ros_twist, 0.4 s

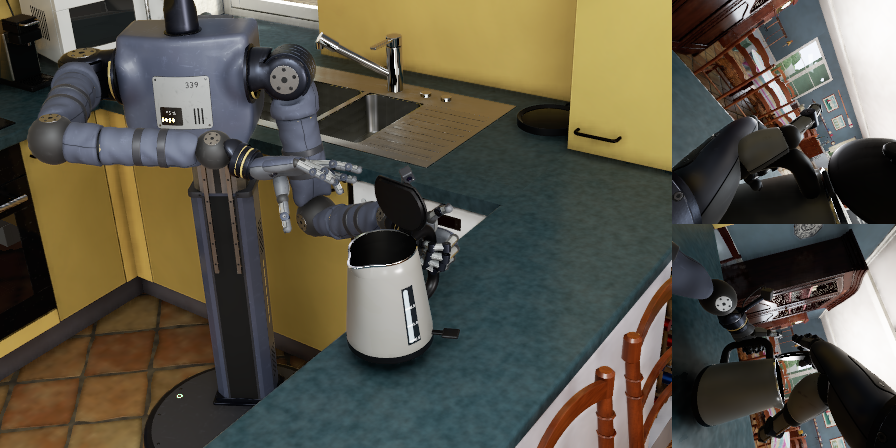R 468 328 241, 55 52 -65, -26 85 46, 96, tips 15 -12 123, 26 135 106, 4 153 102, -13 107 122, -28 104 102. L 529 540 181, 98 -14 14, -15 -98 10, 0, tips 95 -63 79, 19 -33 77, 6 -33 73, -9 -31 67, -11 -22 78. Camera 1983 594 1040, -87 -13 -48, -12 99 -6

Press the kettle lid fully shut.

right_twist: {linear: {x: -0.002, y: -0.001, z: -0.003}, angular: {x: 0.00, y: 0.00, z: 0.00}}
right_gripper: {position: 0.096}
right_thumb: {thumb_x: 0.000, thumb_y: 0.000, thumb_z: 0.000}
right_index: {index_x: 0.002, index_y: 0.006, index_z: -0.005}
right_middle: {middle_x: 0.000, middle_y: 0.000, middle_z: 0.000}
right_ring: {ring_x: 0.000, ring_y: 0.000, ring_z: 0.000}
right_little: {little_x: 0.000, little_y: 0.000, little_z: 0.000}
left_twist: {linear: {x: 0.013, y: -0.040, z: -0.064}, angular: {x: 0.06, y: 0.06, z: 0.06}}
left_gripper: {position: 0.000}
left_thumb: {thumb_x: 0.000, thumb_y: 0.000, thumb_z: 0.000}
left_index: {index_x: 0.000, index_y: 0.000, index_z: 0.000}
left_middle: {middle_x: 0.000, middle_y: 0.000, middle_z: 0.000}
left_ring: {ring_x: 0.000, ring_y: 0.000, ring_z: 0.000}
left_little: {little_x: 0.000, little_y: 0.000, little_z: 0.000}
